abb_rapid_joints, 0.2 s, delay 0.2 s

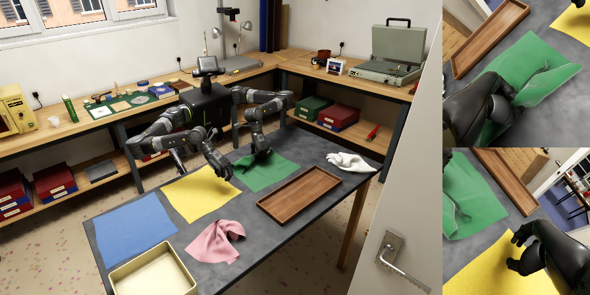R joints 101 61 -76 108 78 -71 28, 542 -252 70, 0 0 -100, 94 35 -1, 30, tips 15 24 124, 24 69 125, 6 69 125, -10 40 66, -21 39 59. L joints 105 20 -85 101 75 -86 75, 492 -13 35, -25 -4 -97, -96 13 24, 0, tips 16 -34 124, 22 -49 125, 5 -46 125, -13 -48 122, -28 -49 110. Torso joints 175. Base. Camera 1325 -757 823, -71 46 -54, 58 81 -8
T_ROB_R: MoveAbsJ [101.0,61.5,-76.1,108.0,78.2,-71.0,27.7], vmax, fine, tool0;
T_ROB_R: g_MoveTo 30.4;
T_ROB_R: Set_thumb [15.3,23.9,124.3];
T_ROB_R: Set_index [23.5,69.3,124.9];
T_ROB_R: Set_middle [6.1,69.3,125.1];
T_ROB_R: Set_ring [-9.9,39.9,66.1];
T_ROB_R: Set_little [-21.1,39.0,59.2];
T_ROB_L: MoveAbsJ [105.2,20.2,-84.8,100.9,74.7,-86.1,75.1], vmax, fine, tool0;
T_ROB_L: g_MoveTo 0.0;
T_ROB_L: Set_thumb [16.1,-34.1,123.6];
T_ROB_L: Set_index [22.1,-48.5,125.1];
T_ROB_L: Set_middle [4.7,-46.3,125.2];
T_ROB_L: Set_ring [-13.2,-48.1,122.1];
T_ROB_L: Set_little [-27.8,-48.9,109.5];
Set_torso [175.2];
Set_base [0.0,0.0,0.0];

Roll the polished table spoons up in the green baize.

T_ROB_R: g_MoveTo 30.6;
T_ROB_R: Set_thumb [15.2,23.8,124.4];
T_ROB_R: Set_middle [6.1,69.2,125.1];
T_ROB_R: Set_ring [-9.8,39.8,65.9];
T_ROB_R: Set_little [-20.8,39.0,59.3];
T_ROB_L: MoveAbsJ [103.5,19.2,-81.5,93.6,86.2,-89.1,67.4], vmax, fine, tool0;
T_ROB_L: Set_thumb [18.1,-60.2,112.5];
T_ROB_L: Set_index [18.9,-32.4,117.1];
T_ROB_L: Set_middle [5.1,-39.5,121.0];
T_ROB_L: Set_ring [-12.9,-47.9,121.7];
T_ROB_L: Set_little [-27.9,-49.3,109.4];
Set_base [-0.1,0.1,0.0];
